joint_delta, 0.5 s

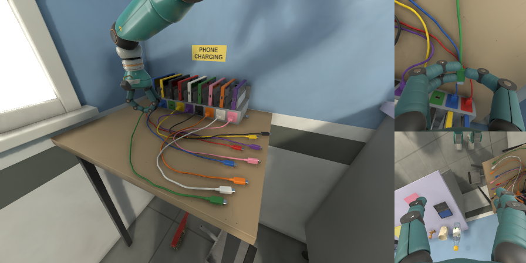R joints 117 52 -54 97 120 -115 -8, 361 -92 445, 0 0 -100, 0 100 0, 126, tips 0 -75 146, 12 74 147, -12 74 147. L joints 94 19 122 92 -80 -75 -150, 381 554 40, 7 0 -100, -58 82 -4, 8, tips 0 15 129, 12 -7 130, -12 -12 130. Torso joints 477. Base. Head 46 31. Camera 170 64 253, 60 62 -52, 72 -70 0

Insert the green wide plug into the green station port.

L471514491336492502481492t500488493i500510494m500510495 B500500500 E499500
